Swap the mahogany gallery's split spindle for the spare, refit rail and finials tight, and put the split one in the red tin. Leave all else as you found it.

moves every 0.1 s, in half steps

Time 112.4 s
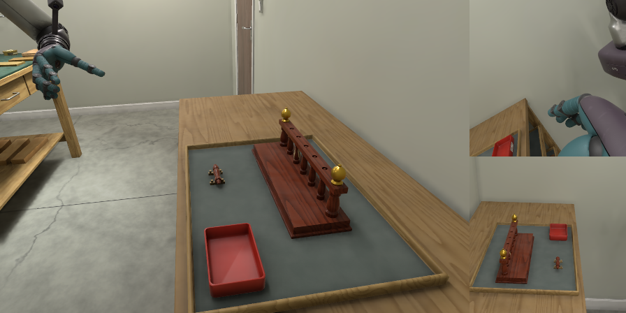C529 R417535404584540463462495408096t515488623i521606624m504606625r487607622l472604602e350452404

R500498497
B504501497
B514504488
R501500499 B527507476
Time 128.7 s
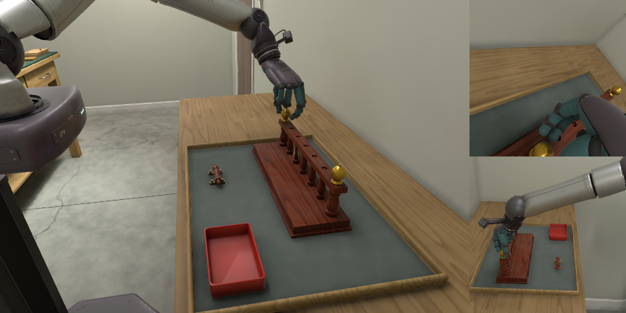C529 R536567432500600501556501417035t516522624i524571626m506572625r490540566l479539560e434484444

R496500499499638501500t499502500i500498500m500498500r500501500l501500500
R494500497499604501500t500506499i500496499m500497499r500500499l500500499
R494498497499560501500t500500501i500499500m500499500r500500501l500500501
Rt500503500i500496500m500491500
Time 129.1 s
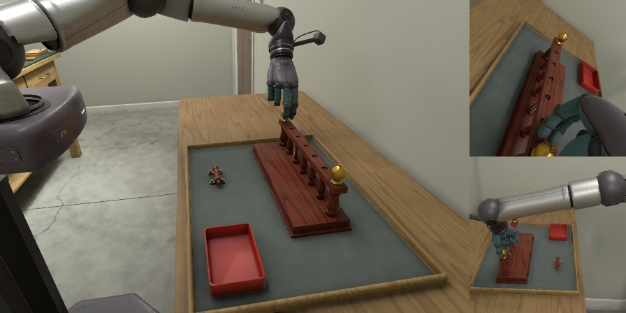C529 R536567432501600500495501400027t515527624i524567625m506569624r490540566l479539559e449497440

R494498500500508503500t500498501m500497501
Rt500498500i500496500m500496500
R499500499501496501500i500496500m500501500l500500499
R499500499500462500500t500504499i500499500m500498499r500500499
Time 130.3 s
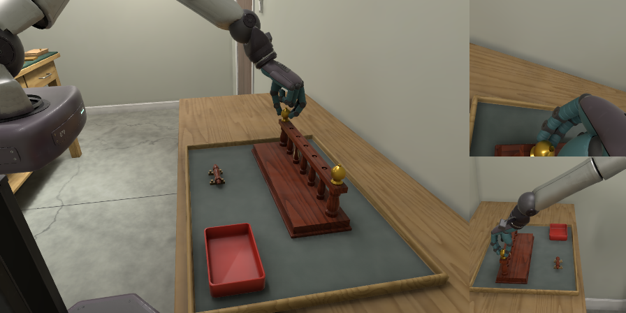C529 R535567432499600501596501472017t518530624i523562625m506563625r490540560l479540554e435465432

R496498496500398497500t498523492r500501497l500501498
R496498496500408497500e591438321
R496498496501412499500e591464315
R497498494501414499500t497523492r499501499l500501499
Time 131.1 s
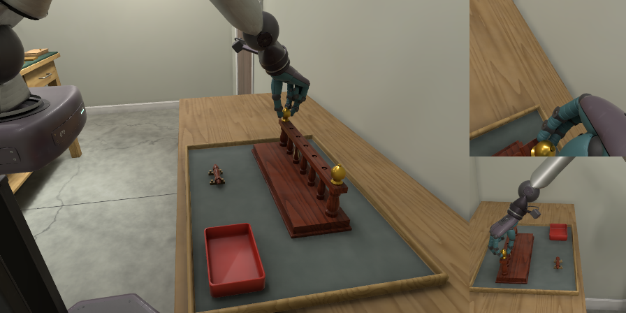C529 R534567432500600499570501572017t516531624i523562625m505564625r490542557l478542552e462456375

R501494493503370500500
R501494493503362500500
R503494494503360500500
R503496494503358500500
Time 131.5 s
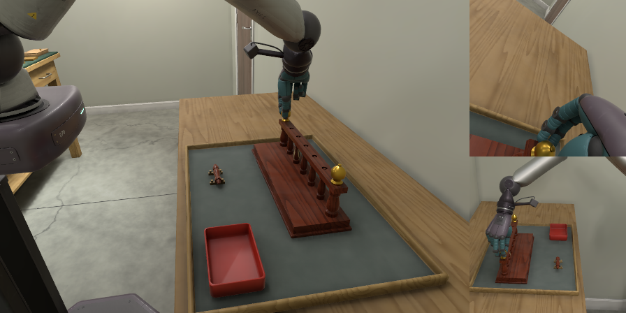C529 R534567432501600499499501600017t515530624i523561625m505564625r490542556l478542551e474475359

R503496494501358501500
R500496494501358501500
R498496496500388503500
R496496496500432503500t498523491i499491497m500486494r500501499
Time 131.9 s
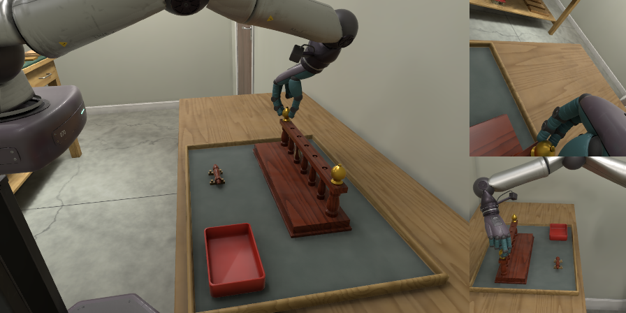C529 R535567431501600501428500569017t515530624i523561625m505564625r490542556l478542551e483494373

hold
hold
Rt499519494i499493498m500488495l500500499
Rt499515495i500495499m500489496
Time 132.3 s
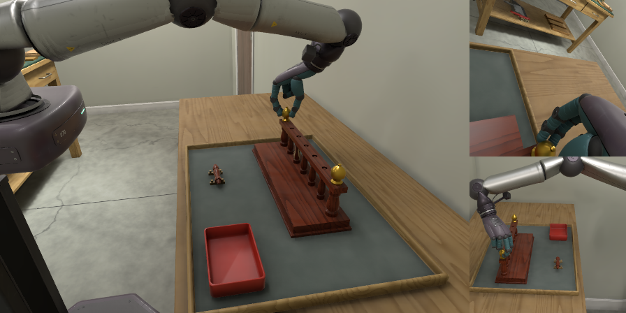C529 R535567431500600500420500560018t514530624i523561625m505564625r490543555l478542551e483497377

hold
Rt499516495
hold
R496496499
hold
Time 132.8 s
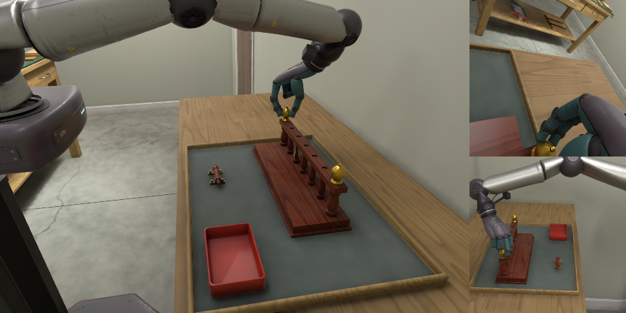C529 R535567431500600500420500560018t513530624i524560625m505564626r490543555l478542550e483497377

hold
Rt500516495i499496498m500490495
Rt500508498i499498499m500495498
R497496497500506500500t500499500i500501500m500501500
R499496499500544500500t500498500i500502500m500502500
R499496499500590500500t500496500i500504500m500504500
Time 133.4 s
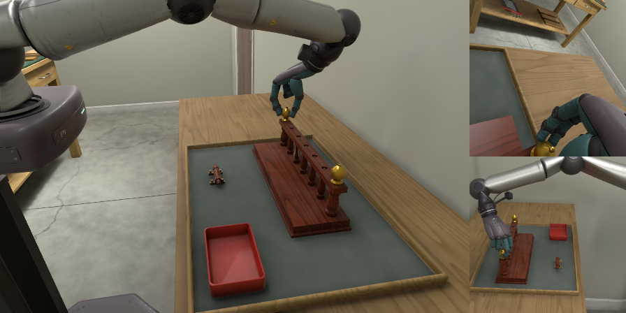C529 R535567432500600500428500570022t513527624i524562625m505566625r490543555l478542550e483496375

R497496497501624499500t500493500i500510501m500508500r500498502l500499502
R496496496501636499500t501494500i500510501m500506500r500499504l500499503
R496498499501640499500t501497500i500506500m501503500r500498507l501498506
R497498500501642501500t501499500l501500504
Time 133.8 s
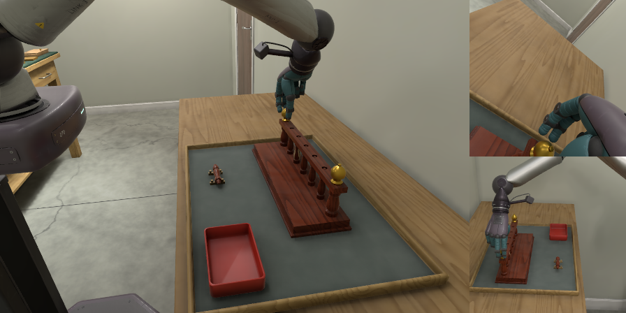C529 R535567432500600499498501600036t514521624i524572625m506572626r490541561l478540555e476478359

R497500500501642501500r500500503l500500502
R499500499501640499500r500500502l500500502
R499500499500624497500r500500502
R500498497500606497500r500500502
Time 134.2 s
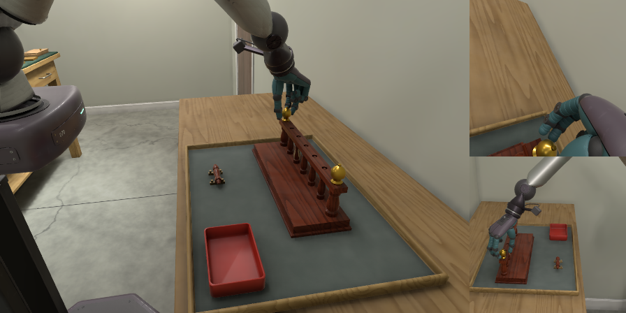C529 R534567432499600500569501572036t514521624i524572625m506572626r490540564l478540558e465459369

R501496496500592497500r500500502l500500501
R503494497500588497500e421472679
R501494499500586497500l501500501
R503492500499584499500e410518687
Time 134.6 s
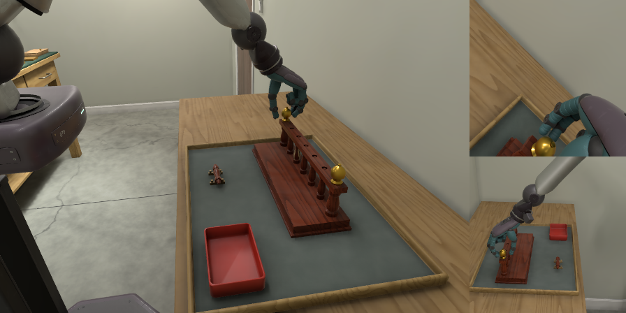C529 R534568432499600501596501528036t514521624i524572625m506572626r490540566l479540559e452452398

R503494500499586499500e407544687
R503492500497596497500l500499501
R503492500497604497500e408602678
R503490503497618497500e424626655
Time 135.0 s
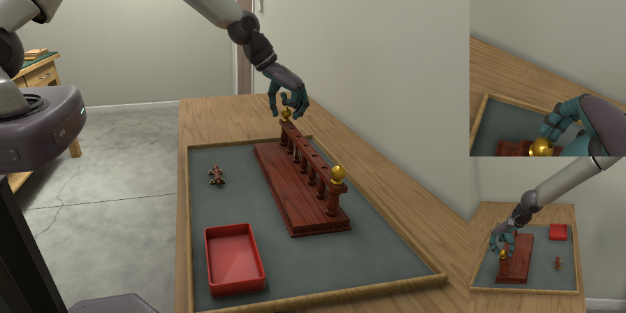C529 R535567432498600501596502472036t514521624i524572625m506572626r490540566l479539560e437462428

R503490503497628497500
R502494504497636497500
R500496503497640500500t501503500i500498500m500497500
R499498501497642500500t501505499i499499500m500497499
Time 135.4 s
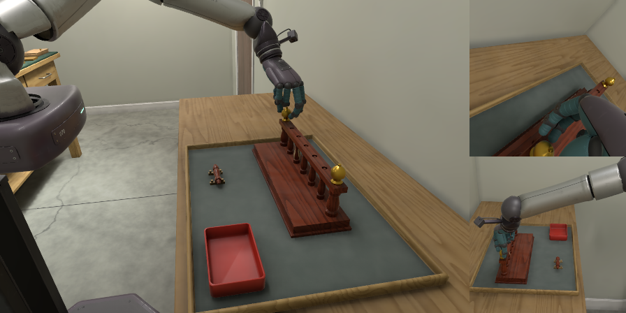C529 R536567432500600502547501412034t515522624i524571625m506571625r490540566l479539560e435484444

R497498497499638501500t500502500i500499500m500498500
R494498497497604503500t500506499i500498500m500497499l500500499
R494498497497560503500t500500501i500499500m500498500l501500500
Rt500508500i500490500m500495500
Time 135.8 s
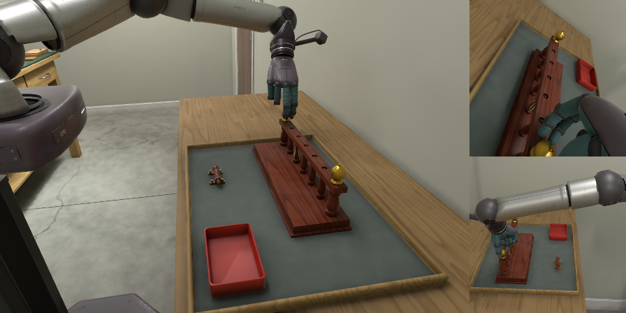C529 R536567432500600500493500400027t515526624i524569625m506567625r490540566l479539559e449497439

R496498499t500503500
R497498497500502500500t500504500i500496500m500496500
R499498499500496500500m500499499
R499500499500462500500t501513497i499495499m500495498r500500498l500501498
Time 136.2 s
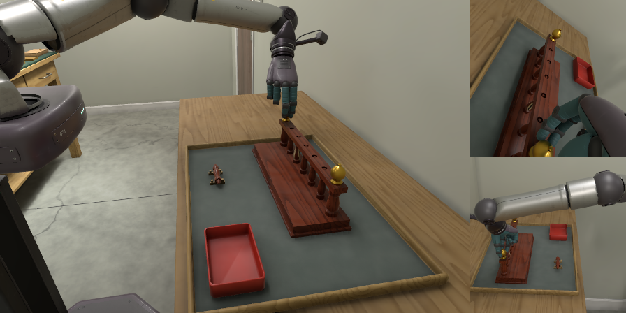C529 R536567432500600500493500400021t515529625i524564625m506565625r490540566l479539559e450497439

R499498499500416500500t502521493i498490497m499491496r500500497l500500497
R496498499501382499500t502517494i499492497m499492497
R497498497501366499500t502518494i499490497m500490497r500500497l501500497
R496498496499360499500t501520493i498489496m500489496r500500497
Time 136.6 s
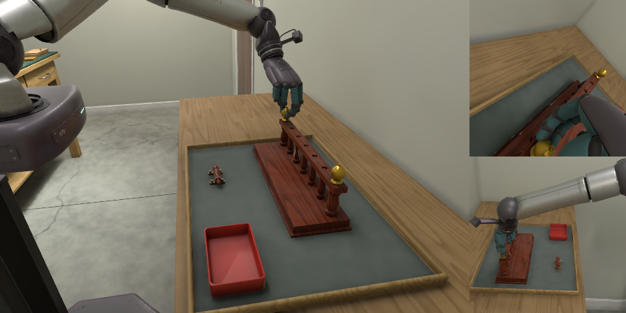C529 R535567433499600501556502417018t516531624i524562625m506564625r490540562l479539556e437486444

R496498496499360499500t501523492i498488496m500488496r500500497l501501498
R496498496499366499500t501525491r500500497l500500498
R496500496500376497500l500500498
R496500496500386497500r500501497l500500498
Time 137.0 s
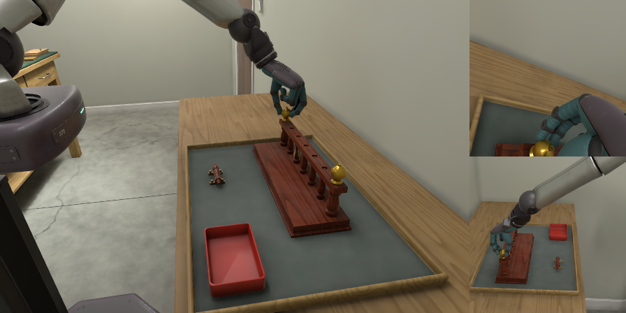C529 R535567432499600500598501480017t517531624i524562625m506563625r491540559l479540553e435465432

R496498496501398499500e584414334
R496498496501410499500
R497498497501416499500t499524491r499501499l500501499
R497498497501416499500e590490310
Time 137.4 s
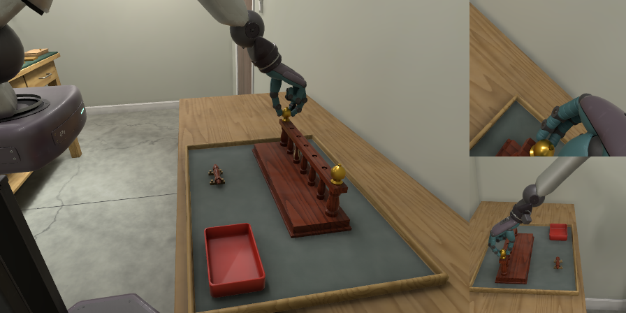C529 R535567432500600499594501534017t516532624i524562625m506564625r490542557l479540552e449452404

R498498496503414500500e586514314
R498498496503412500500m500488495r500501499l500501499
R498498496504400501500
R498496496503382503500e578590345
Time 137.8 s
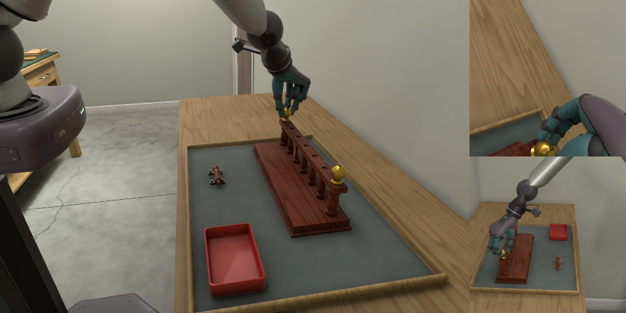C529 R534567432500600499562501578017t515531624i524562625m506564625r490542556l478541551e462456375

R500496494503368503500
R501496496504362501500
R501496496504360501500
R501496496503360500500
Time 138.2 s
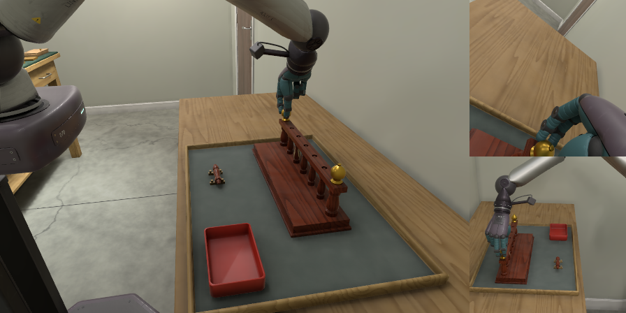C529 R535567432501600500486500599017t515531624i524562625m506564625r490542556l478541551e474475359

R500496494501360501500
R500496494501362501500
R498496496500394503500
R497496494499438501500
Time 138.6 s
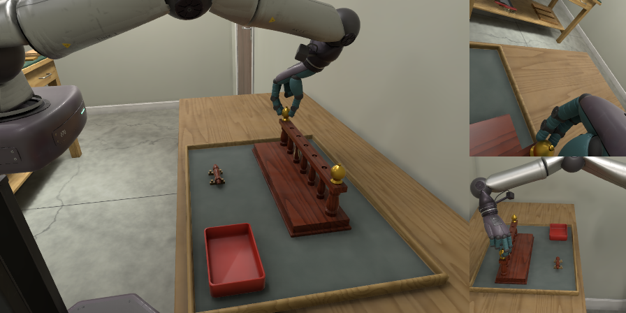C529 R535567432501600501424500564017t515531624i524562625m506564625r490542556l478541551e483494373

hold
hold
hold
hold
Rt500516495i498493498m500492497
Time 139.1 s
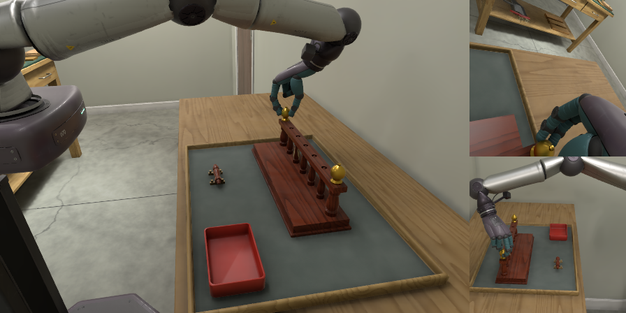C529 R535567432500600500420500560017t515531624i524562625m506564625r490542556l478541551e483496377

R498496496500506500500t500504499i500498499m500498499
R497498497500544500500t500498500i500501500m500501500
R499498499500588500500t500496500i500503500m500503500
R497496497501624501500t500493500i500506500m500506500r500500501l500500501
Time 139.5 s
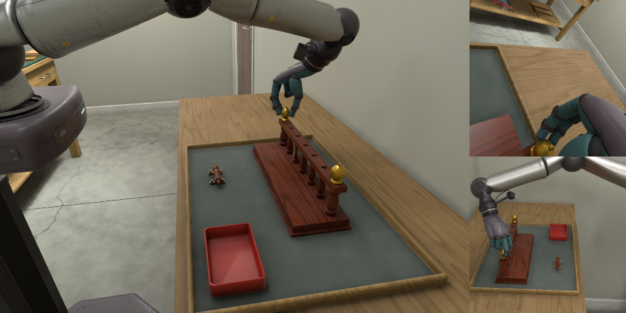C529 R535567432501600500434501575022t515529624i525564625m506567625r490542556l478541551e482491371

R496498499501638501500t500492500i499509500m500508500r500500503l500499503
R496498499503642500500i499508500m500505500r500499503l501497504
R496500502501642499500i499504500m500501500r500498506l501498505
R497500500501642499500t500499500i500500501r500499504l500499503
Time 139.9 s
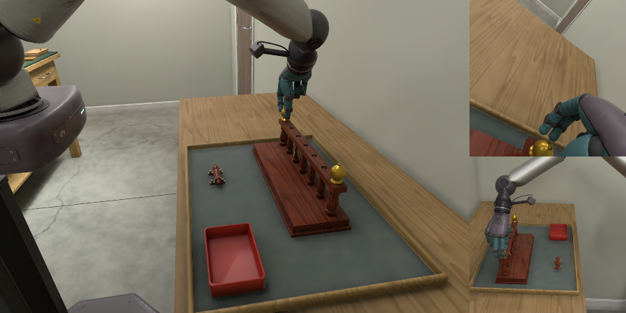C529 R535567432500600499509501600038t514521624i524573625m506574625r490541560l479539555e473472359

R497500500500638500500i500499500r500500504l500500502
R499498499501624499500r500500502l500500502
R499496499501608499500r500500502
R500496497500596497500r500500502l501500502
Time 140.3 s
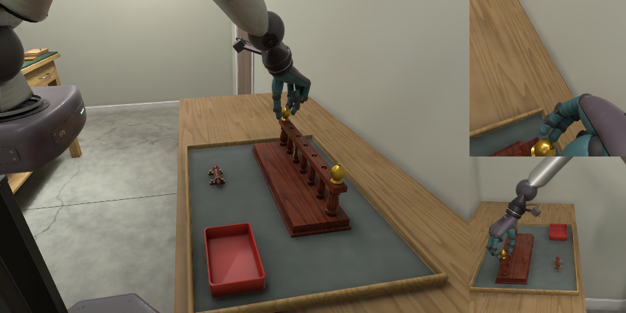C529 R534567432499600500574501567037t514521624i524572625m506573625r490541564l478539558e461455376

R501496499500590497500e419474683
R501494499500586497500l500500501
R501494501500584497500r500499501e409520685
R501494501499588499500
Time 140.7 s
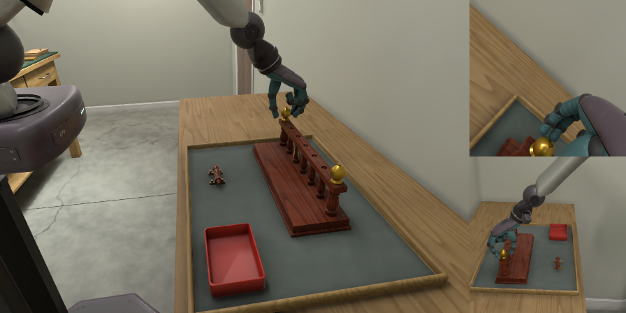C529 R534568432499600501598501521037t514521624i524572625m506573625r490541566l478539559e448453406

R501494501499596499500
R501492501497606497500e406606676
R502490504497618497500
R502490504497630497500
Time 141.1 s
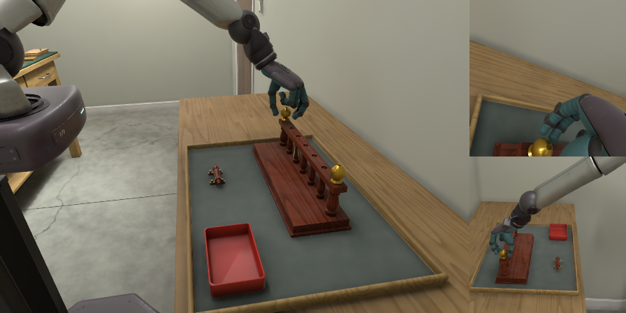C529 R535567432499600501593502462037t514521624i524572625m506573625r490540566l478539559e434468435

R500494503497638497500
R500496503497640500500t501504500i500497500m500497500
R499500501497640500500t501506499i500498500m500497499r500500499
R497500497499636501500t500503500i500498500m500497500r499500500
